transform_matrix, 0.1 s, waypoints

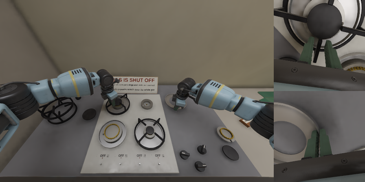R 558 -270 17, 0 -1 -100, -96 30 -1, 5. L 564 166 65, 1 0 -100, -70 -71 -1, 23. Base. Head 0 44. Camera 168 0 553, 73 0 -69, 0 -100 0
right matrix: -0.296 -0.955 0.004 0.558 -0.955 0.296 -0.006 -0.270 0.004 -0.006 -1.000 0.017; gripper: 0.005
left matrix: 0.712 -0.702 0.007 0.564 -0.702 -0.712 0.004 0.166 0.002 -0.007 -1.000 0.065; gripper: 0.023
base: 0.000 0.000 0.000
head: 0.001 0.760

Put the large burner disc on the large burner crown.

right matrix: -0.289 -0.957 -0.003 0.556 -0.957 0.289 0.000 -0.258 0.001 0.003 -1.000 0.039; gripper: 0.000
left matrix: 0.712 -0.703 0.005 0.561 -0.703 -0.712 -0.003 0.175 0.005 -0.002 -1.000 0.085; gripper: 0.063
